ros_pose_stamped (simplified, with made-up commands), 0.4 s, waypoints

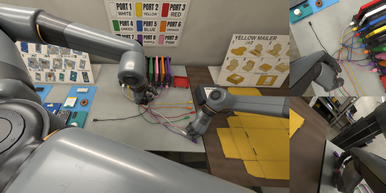R 339 -160 1, 1 24 -97, -98 18 4, 0, tips 17 34 107, 25 56 109, 6 44 65, -13 41 58. L 384 72 161, 43 -63 -64, 28 -59 76, 16, tips 17 -31 124, 25 -63 125, 6 -63 124, -13 -40 66. Base. Head 18 58. Camera 116 22 577, 51 17 -84, 31 -95 0
right_pose: {position: {x: 0.3391, y: -0.1600, z: 0.0012}, orientation: {x: -0.633, y: 0.765, z: 0.091, w: 0.080}}
right_gripper: {position: 0.0001}
right_thumb: {thumb_x: 0.0170, thumb_y: 0.0337, thumb_z: 0.1072}
right_index: {index_x: 0.0248, index_y: 0.0564, index_z: 0.1086}
right_middle: {middle_x: 0.0056, middle_y: 0.0443, middle_z: 0.0650}
right_ring: {ring_x: -0.0134, ring_y: 0.0412, ring_z: 0.0577}
left_pose: {position: {x: 0.3842, y: 0.0717, z: 0.1608}, orientation: {x: 0.879, y: 0.222, z: 0.144, w: 0.397}}
left_gripper: {position: 0.0157}
left_thumb: {thumb_x: 0.0173, thumb_y: -0.0306, thumb_z: 0.1236}
left_index: {index_x: 0.0250, index_y: -0.0631, index_z: 0.1247}
left_middle: {middle_x: 0.0056, middle_y: -0.0626, middle_z: 0.1244}
left_ring: {ring_x: -0.0131, ring_y: -0.0405, ring_z: 0.0664}
base: {forward: 0.0000, left: 0.0000, turn_left: 0.000}
head: {pan: 0.318, tilt: 1.005}

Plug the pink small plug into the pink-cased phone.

right_pose: {position: {x: 0.3400, y: -0.1585, z: 0.0173}, orientation: {x: -0.634, y: 0.763, z: 0.091, w: 0.080}}
right_gripper: {position: 0.0005}
right_thumb: {thumb_x: 0.0181, thumb_y: 0.0395, thumb_z: 0.1048}
right_index: {index_x: 0.0243, index_y: 0.0500, index_z: 0.1049}
right_middle: {middle_x: 0.0056, middle_y: 0.0453, middle_z: 0.0635}
right_ring: {ring_x: -0.0134, ring_y: 0.0423, ring_z: 0.0567}
left_pose: {position: {x: 0.3845, y: 0.0716, z: 0.1606}, orientation: {x: 0.879, y: 0.222, z: 0.143, w: 0.397}}
left_gripper: {position: 0.0155}
left_thumb: {thumb_x: 0.0168, thumb_y: -0.0305, thumb_z: 0.1237}
left_index: {index_x: 0.0248, index_y: -0.0637, index_z: 0.1245}
left_middle: {middle_x: 0.0056, middle_y: -0.0631, middle_z: 0.1245}
left_ring: {ring_x: -0.0135, ring_y: -0.0404, ring_z: 0.0659}
head: {pan: 0.319, tilt: 1.005}
